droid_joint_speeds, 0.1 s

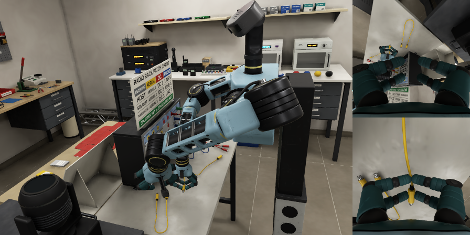R joints 72 -1 -116 85 73 -64 -99, 336 71 837, 0 1 -100, -97 -23 0, 0, tips 19 -7 108, 19 8 108, -19 12 108, -19 -12 108. L joints 44 130 -66 134 -43 42 22, 315 364 1085, 34 -43 -84, 79 61 0, 21, tips 19 18 109, 19 -19 109, -19 -19 109, -19 19 109. Torso joints 803. Base. Camera -38 997 1607, 35 -85 -38, -93 -35 -8

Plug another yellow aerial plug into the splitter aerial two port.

[0.26, 0.57, 0.35, 0.51, 0.16, -0.27, 1.46, 1.00, 0.000, 0.000, 0.000, 0.000, 0.000, 0.000, 0.000, 0.000, 0.000, 0.000, 0.000, 0.000, 0.01, 0.00, -0.01, 0.00, 0.01, 0.00, -0.01, 0.82, 0.000, 0.000, 0.000, 0.000, 0.000, 0.000, 0.000, 0.000, 0.000, 0.000, 0.000, 0.000, 0.000, 0.000, 0.000, 0.00]
